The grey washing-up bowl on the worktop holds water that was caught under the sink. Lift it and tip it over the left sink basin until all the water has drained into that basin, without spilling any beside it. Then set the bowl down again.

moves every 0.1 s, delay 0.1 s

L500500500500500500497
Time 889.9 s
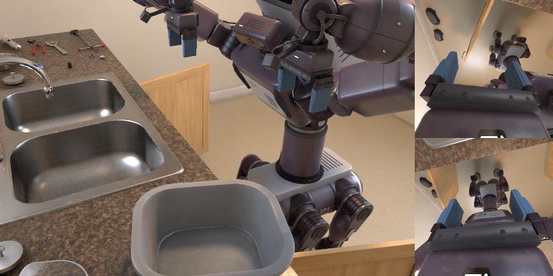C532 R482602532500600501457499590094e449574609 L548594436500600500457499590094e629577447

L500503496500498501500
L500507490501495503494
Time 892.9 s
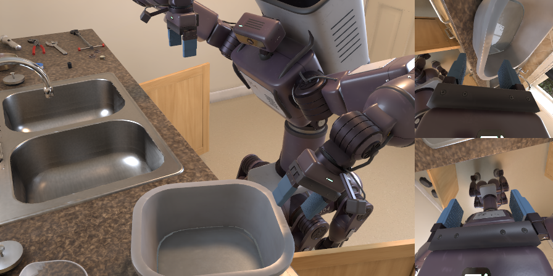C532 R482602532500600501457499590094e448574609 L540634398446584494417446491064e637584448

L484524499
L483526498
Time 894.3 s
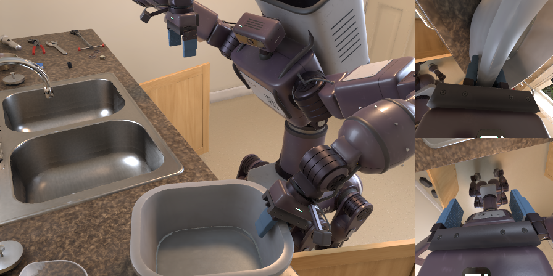C532 R482602532500600501457499590094e448574609 L529651398446584494417446491023e628587438

hold
hold
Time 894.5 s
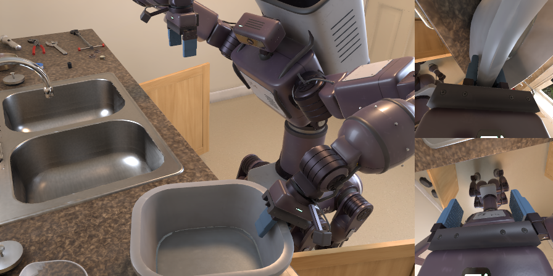C532 R482602532500600501457499590094e449574609 L529651398446584494417446491023e628587438

hold
L499495500500500499500
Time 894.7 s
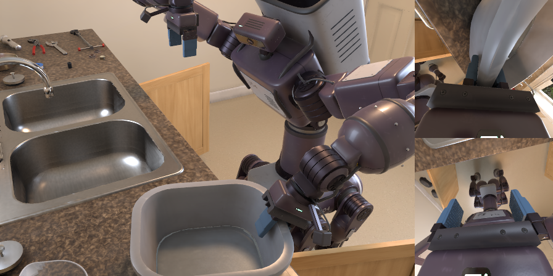C532 R482602532500600501457499590094e449574609 L529651398446584494417446491023e628587438

L498490500499500497500
L496483501499500495500
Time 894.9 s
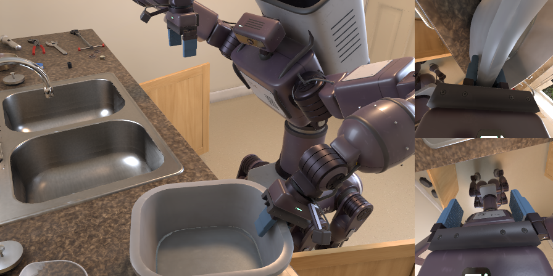C532 R482602532500600501457499590094e448574609 L529650398447585494416447491023e627587438

L494477502498500492500e494500496
L490470502497500489500e489502491
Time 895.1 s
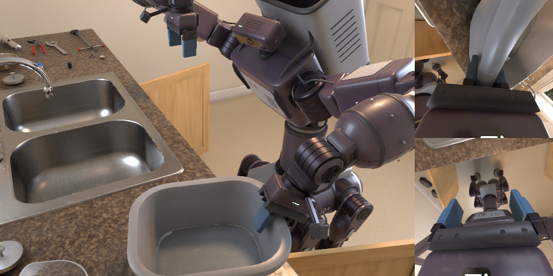C532 R482602532500600501457499590094e448574609 L528647398452587494413451491023e626586438

L486464503497501486500
L482462503497501485500
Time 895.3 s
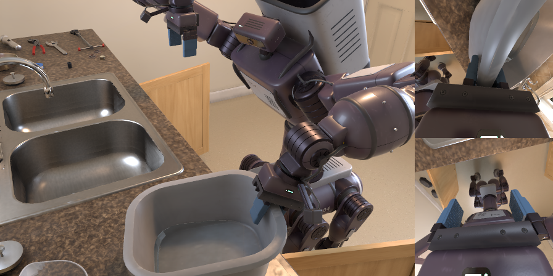C532 R482602532500600501457499590094e449574609 L526641398461592492408461492023e624586436

L479460504497501486500
L474461504497505491500
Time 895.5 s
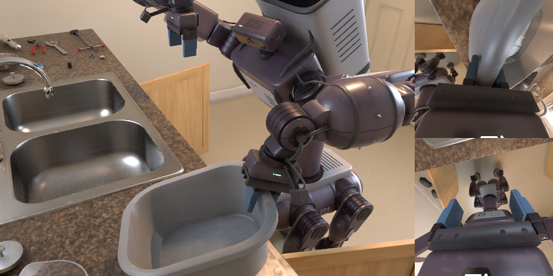C532 R482602532500600501457499590094e449574609 L522633399475596490404474493023e618588432

L469464504498511497500
L465475505499516502500
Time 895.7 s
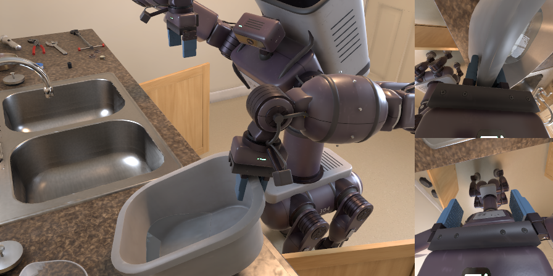C532 R482602532500600501457499590094e449574609 L517626400484598489401484497024e610593426

L462485505499518504500
L459492505499519504500
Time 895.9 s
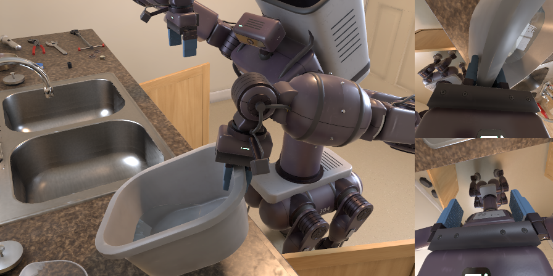C532 R482602532500600501457499590094e449574609 L510622401484598491402485509023e601600420

L457494506500518504500e457523488
L455495508500518504500e454519492
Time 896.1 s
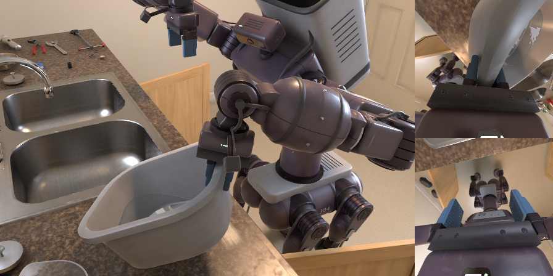C532 R482602532500600501457499590094e449574609 L502621402484598493404486523023e592607417

L454494509500518503500e452516496
L450494512500518503500e450514500
